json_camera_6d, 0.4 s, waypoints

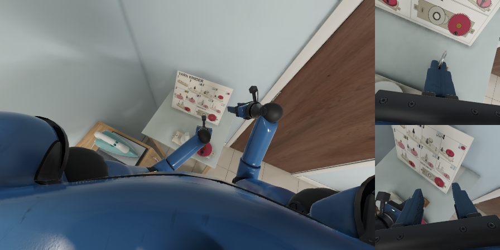R 252 -94 681, -25 -22 94, 93 -32 17, 52. L 113 24 877, 14 -16 98, 98 19 -10, 2. Base. Head 9 62. Camera 905, 0 -47 -88
{"right": {"position": [0.252, -0.094, 0.681], "rotation": [-0.265, -0.922, -0.284, 0.932, -0.320, 0.169], "gripper": 0.052}, "left": {"position": [0.113, 0.024, 0.877], "rotation": [0.171, -0.968, -0.183, 0.976, 0.192, -0.104], "gripper": 0.002}, "base": [0.000, 0.000, 0.000], "head": [0.162, 1.084]}

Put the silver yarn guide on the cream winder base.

{"right": {"position": [0.251, -0.094, 0.680], "rotation": [-0.265, -0.922, -0.283, 0.933, -0.320, 0.168], "gripper": 0.052}, "left": {"position": [-0.035, 0.022, 0.846], "rotation": [0.154, -0.974, -0.168, 0.982, 0.170, -0.085], "gripper": 0.000}, "base": [0.000, 0.000, 0.000], "head": [0.160, 1.084]}
